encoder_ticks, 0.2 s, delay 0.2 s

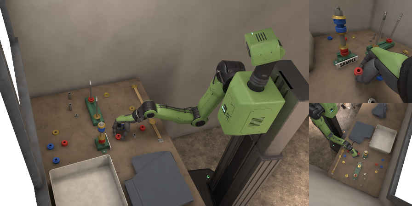R joints 6 5 108 -70 48, 554 -174 822, 28 37 -88, 79 -61 0, 14, tips 15 25 124, 15 65 125, 7 44 70, -10 40 61. Torso joints 687. Base. Camera 694 774 2109, -21 -65 -73, -98 18 11
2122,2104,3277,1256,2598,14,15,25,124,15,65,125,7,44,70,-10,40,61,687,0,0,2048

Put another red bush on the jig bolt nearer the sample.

2197,2139,3307,1150,2639,0,16,37,121,17,55,122,7,44,65,-10,41,58,687,0,0,2048
